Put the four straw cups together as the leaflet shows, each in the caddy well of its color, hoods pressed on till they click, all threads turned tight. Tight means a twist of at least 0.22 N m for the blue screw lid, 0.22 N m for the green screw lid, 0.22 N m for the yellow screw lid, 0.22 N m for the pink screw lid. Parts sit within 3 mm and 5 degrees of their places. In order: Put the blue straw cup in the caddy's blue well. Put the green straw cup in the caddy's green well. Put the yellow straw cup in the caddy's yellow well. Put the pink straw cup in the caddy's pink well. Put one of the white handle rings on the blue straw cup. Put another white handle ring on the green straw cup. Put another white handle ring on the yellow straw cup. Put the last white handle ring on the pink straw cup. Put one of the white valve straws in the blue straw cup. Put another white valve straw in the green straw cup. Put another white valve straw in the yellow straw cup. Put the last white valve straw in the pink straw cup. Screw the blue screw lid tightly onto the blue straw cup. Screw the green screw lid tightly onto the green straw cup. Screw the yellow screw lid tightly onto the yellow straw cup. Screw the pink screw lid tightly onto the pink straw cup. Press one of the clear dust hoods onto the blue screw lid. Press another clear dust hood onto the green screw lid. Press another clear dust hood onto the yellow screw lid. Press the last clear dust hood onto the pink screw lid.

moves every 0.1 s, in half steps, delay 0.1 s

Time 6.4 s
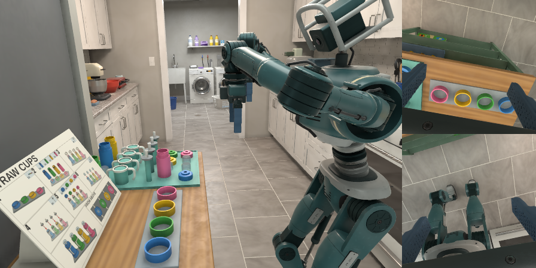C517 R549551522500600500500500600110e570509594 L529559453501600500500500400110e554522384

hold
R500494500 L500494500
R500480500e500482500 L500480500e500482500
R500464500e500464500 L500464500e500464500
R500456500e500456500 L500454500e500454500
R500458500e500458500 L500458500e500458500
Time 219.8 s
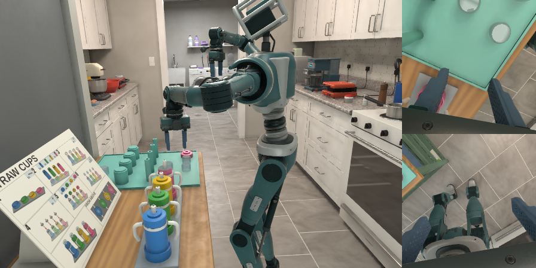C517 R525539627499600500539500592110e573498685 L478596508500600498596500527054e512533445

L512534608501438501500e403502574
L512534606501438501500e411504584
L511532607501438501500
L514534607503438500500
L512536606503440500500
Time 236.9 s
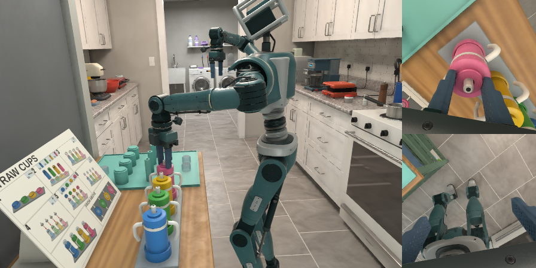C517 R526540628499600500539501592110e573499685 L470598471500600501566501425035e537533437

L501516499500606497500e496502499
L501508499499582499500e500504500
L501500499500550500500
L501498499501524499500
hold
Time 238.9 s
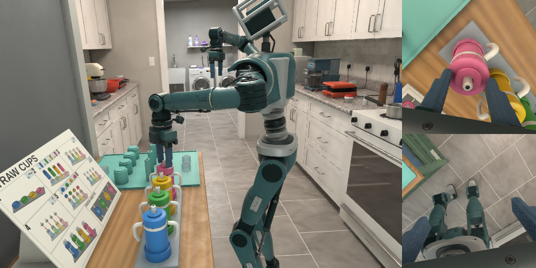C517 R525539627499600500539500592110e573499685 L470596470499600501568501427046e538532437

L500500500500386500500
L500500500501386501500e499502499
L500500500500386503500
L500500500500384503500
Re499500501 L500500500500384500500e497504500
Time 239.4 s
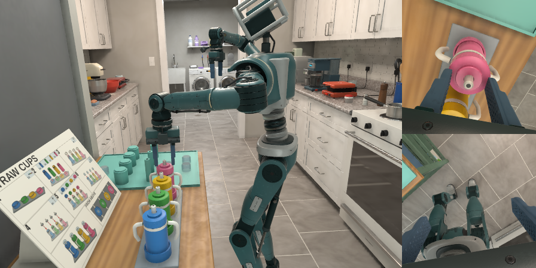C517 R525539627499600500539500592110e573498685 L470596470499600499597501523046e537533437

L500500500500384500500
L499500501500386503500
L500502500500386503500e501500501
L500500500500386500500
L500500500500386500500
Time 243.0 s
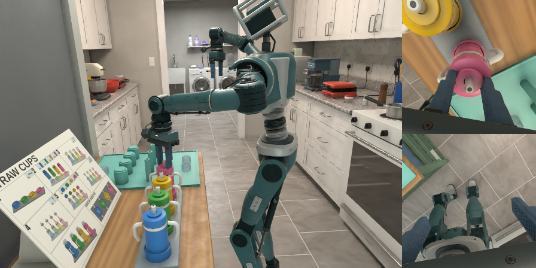C517 R526540628499600500539501592110e573498685 L470598471500600501431499572034e537534437

L501520499499606499500e499500501
L501520499499606499500e500504503
L501520499501606499500e500502500
L501520499500606497500e497498500
L501520499499606499500e499500501
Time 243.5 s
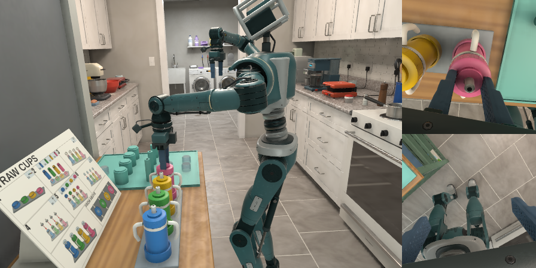C517 R526539628499600500539501592110e573498685 L470598471499600501520499598034e537533437

L501520499499606499500e497500500
L501520499499604499500e497498500
L501520499499606499500e497498500
L500520497499606499500e497498500
L499520499499604499500e497498500
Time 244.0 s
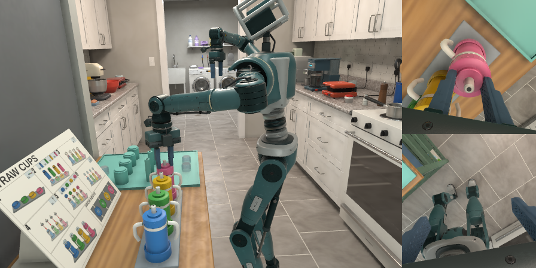C517 R526540628499600500539501592110e573498685 L470598471499600501592500540034e537533437

L500522500499606499500e497498500
L500522500500606500500
L500522500500606500500
L500524500500606500500e499498499
L500524500500606500500e499502499
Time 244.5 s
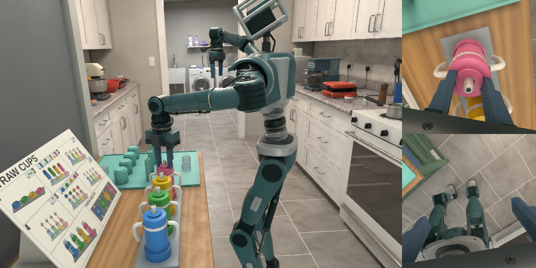C517 R526540628499600500539501592110e573498685 L470598470500600501585501448034e536532437

L500526500500606500500e499502499
L500526500501602499500e499502501
L501526499501578499500
L501526499501550499500
L501524499501526499500
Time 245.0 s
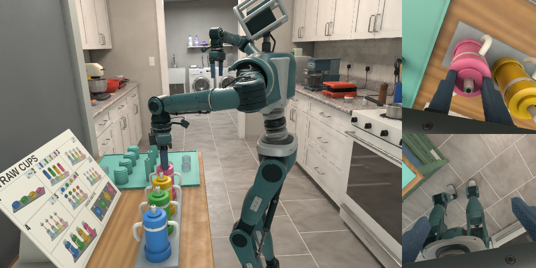C517 R526540628499600500539501592110e573499685 L470598471499600501521501402034e536533437

hold
hold
L501512499
L501502499501498499500
L500500500500490500500
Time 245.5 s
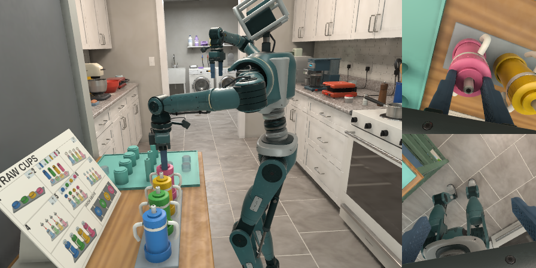C517 R525540628499600500539501592110e573499685 L470598470500600502515502401034e537532437

L501500501500482500500
L501500501500480500500
L500500500500482500500
L500500500500488500500
hold
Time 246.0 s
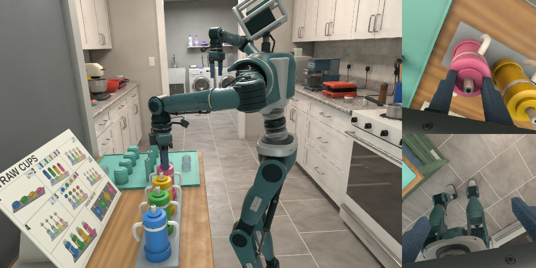C517 R525539627499600500539500592110e573498685 L470598470499600501529502404034e537532437

hold
L500500500500500500520
hold
hold
hold
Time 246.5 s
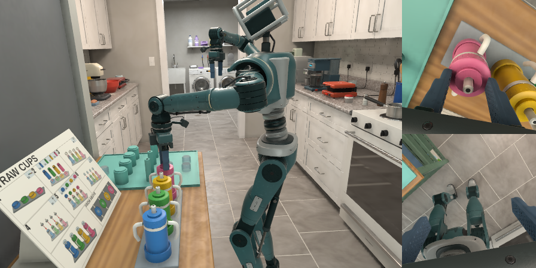C517 R525539627499600500539500592110e573498685 L470598471499600502530502405051e537532437

hold
L500502500
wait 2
L501468501
L503438511500498500500
L512436540500492500500e492506500
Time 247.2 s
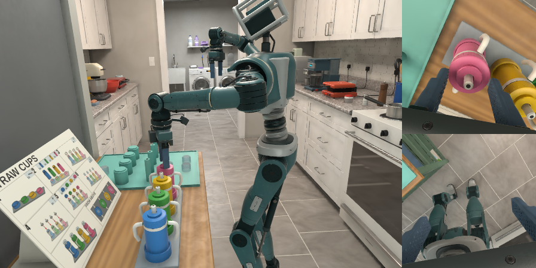C517 R525539627499600500539500592110e573498685 L470596471499600501530502405054e537532437

L519454574500488500500e479506505
L523492591499484499500e465502506
L525526598500482497500e452498508
L527550598501482499500e444498511
L524556595500484500500e439500517
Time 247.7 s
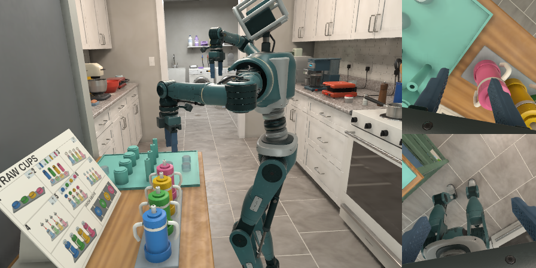C517 R525539627499600500539500592110e573498685 L475589489500600501541500409054e531533438

L524560592500484500500
L524562592503484500500
L524564592503484500500
L524564587501484501500
L521558573500486500500
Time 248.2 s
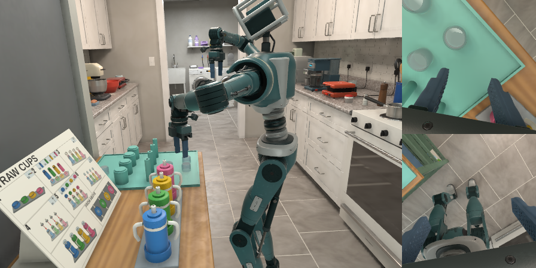C517 R525539627499600500539500592110e573498685 L482605514501600501554500416054e511535446

L515548554501490499500e444514541
L507528528
L500508508501498501500
hold
hold
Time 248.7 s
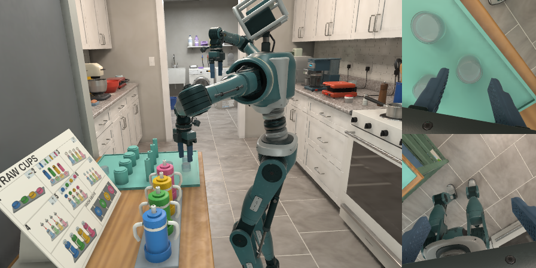C517 R525539627499600500539500592110e573498685 L485615526501600501561500421054e498538454

L500500500
hold
L500508500
L500522497
L500536497
L500542500
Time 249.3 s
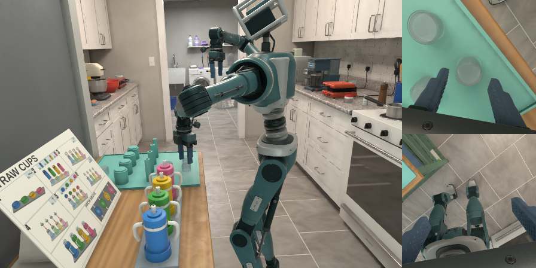C517 R525539627499600500539500592110e573498685 L485618525501600501561500421054e498539455

L500540500
L500530500
L500518500
hold
hold
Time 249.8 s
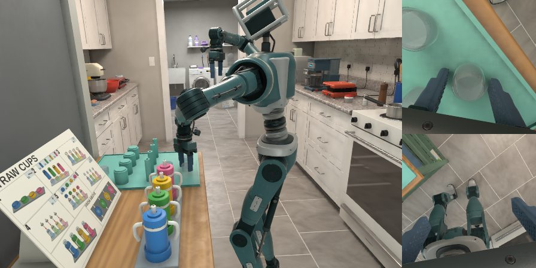C517 R525539627499600500539500592110e573498685 L485626525501600501561500421054e497541457

hold
L500500500500500500471
hold
hold
hold
hold
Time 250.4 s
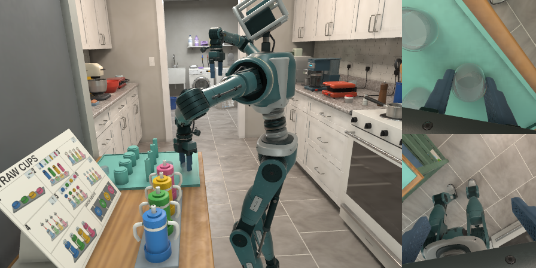C517 R525539627499600500539500592110e573498685 L485626525501600501561500421040e497541457

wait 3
L501468496
L502436489499498499500
L508420464499496499500
L515422436497494497500
L518438411496494496500
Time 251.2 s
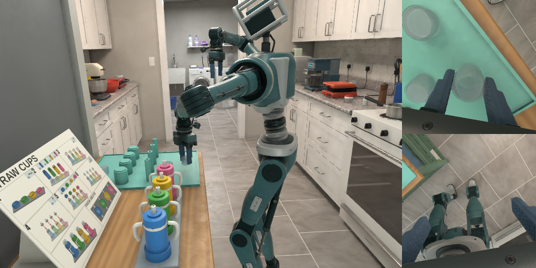C517 R525540628499600500539500592110e573498685 L486615522501600500562500421040e502538452

L519456399494492495500
L517468389494492495500
L516472387493492496500e613486465
L511474386491492495500e605492476
L507474388493490493500e590494487
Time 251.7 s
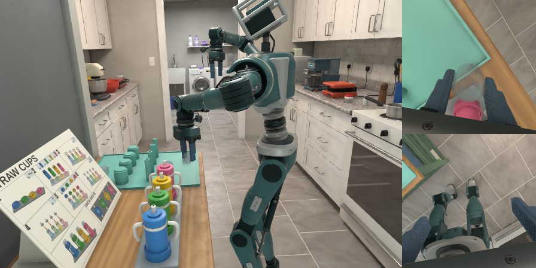C517 R525540627499600500539501592110e573498685 L490604498504600497566495425040e531531438

L502474388494490495500e578492495
L497472387494492495500e564492498
L494472387494492495500e548494500
L490472389494490495500e534494501
L486474390494490495500e518494501
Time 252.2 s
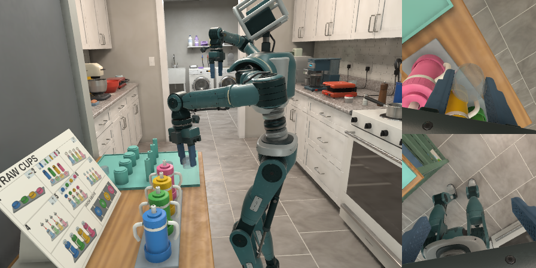C517 R525539627499600500539501592110e573498685 L490596466510599493572488432040e551530436

L482474392493492493500e500498500
L476474392494492495500e490496499
L474474395494492495500e479496500
L469474394493492496500e466500499
L465474396494492495500
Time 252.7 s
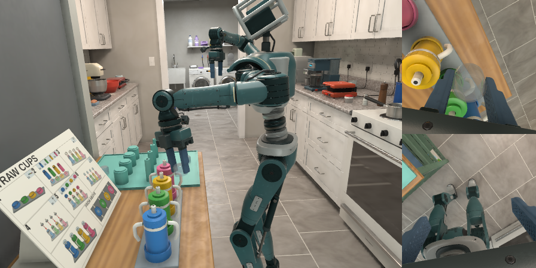C517 R525540627499600500539500592110e573498685 L485588437516598489577481439040e551529436

L461474397494492495500
L458478397494492495500
L454494402494492495500
L453512406494492495500
L463538434
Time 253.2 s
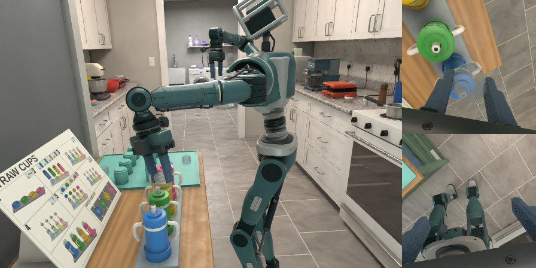C517 R525540627499600500539500592110e573498685 L476583411521597488580476445040e535528437

L478552464494498497500
L491536486
L496514496
L499502499499500501500
hold
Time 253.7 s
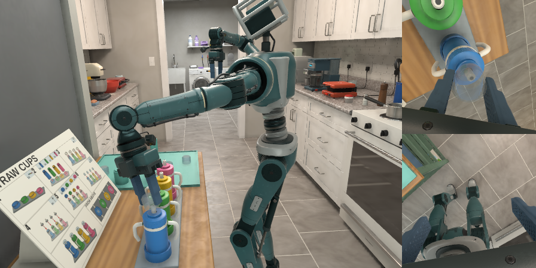C517 R525539627499600500539500592110e573498685 L469591399524596485581472448040e523530440

hold
L500510503
L500518503
L499516501
L500508500
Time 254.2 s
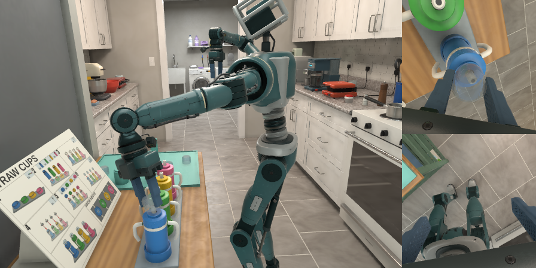C517 R525539627499600500539500592110e573498685 L469593399524596485581472449040e524530440

L503504497
L507500495
L508498494499492501500
L507498495497488503500e510506495
L506500497500498500500
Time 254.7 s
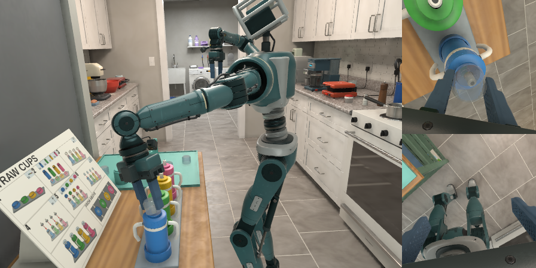C517 R525539627499600500539500592110e573498685 L470594398523596485582472451040e524530440

L503502500501510499500
L500504500501510499500
L500504500503504503500
L500506500509500514500
L500506500517500526500
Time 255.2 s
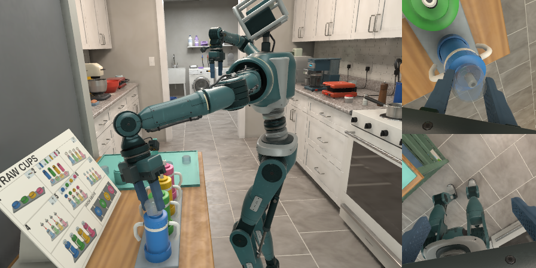C517 R525539627499600500539500592110e573498685 L471595398522596485581473448040e525531440

L499506501520500532500
L497506503520500532500
L497504500512500519500
hold
hold
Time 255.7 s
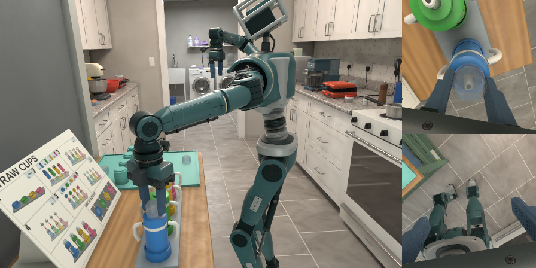C517 R525539627499600500539500592110e573498685 L471596398499600500584501446040e535531437

hold
L500510500
L500518500
L500522500
L500524500501500499500
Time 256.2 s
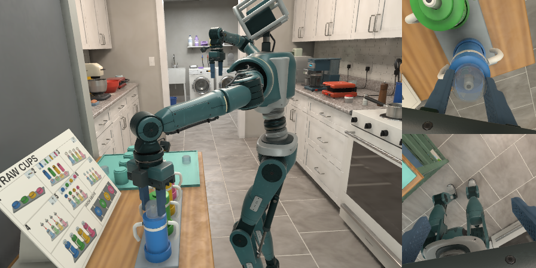C517 R526539628499600500539501592110e573498685 L471596398499600500584501446040e534531437

L500524500
L500522500
L499512499
L499502499
L500500500
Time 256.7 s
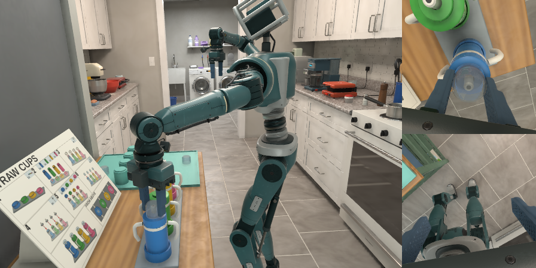C517 R525540628499600500539501592110e573498685 L471597398499600501585501447040e534531437

hold
hold
hold
L500500500500500500514
hold
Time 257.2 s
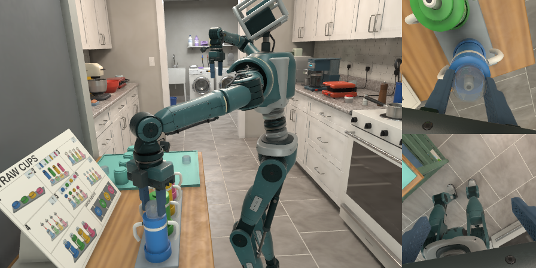C517 R525539627499600500539500592110e573498685 L471596399499600501584501446041e534531437

hold
hold
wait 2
L500470503
L499440510
L499430537e525494496
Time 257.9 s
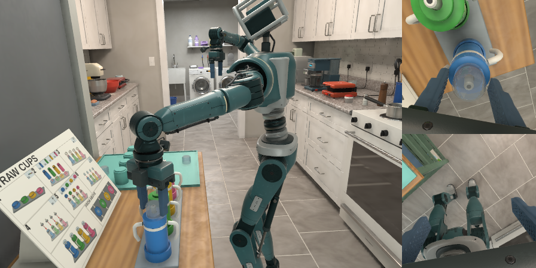C517 R525539627499600500539500592110e573498685 L470594399499600501584501446054e535530437

L498438568500502500500e532498494
L494458589500504500500
L495478601501504499500
L495494606501504499500
L494504608501504499500
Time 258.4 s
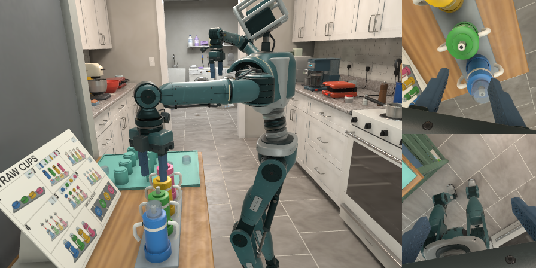C517 R525539627499600500539500592110e573498685 L470580417499600500583501444054e543528436

L494512608501504499500e506504500
L494516608501504501500e497504500
L494518608501504501500e489504501
L495518609501504499500e480502501
L495518609501504499500e475504501
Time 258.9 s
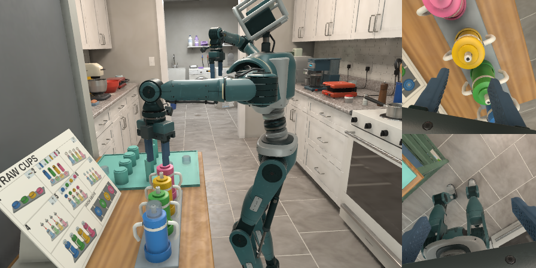C517 R525539627499600500539500592110e573498685 L469583445499600500581501442054e544528436

L494518608503504500500e468504503
L492518607503504500500e458506505
L495516606501504499500
L494516608500506500500
L494518608
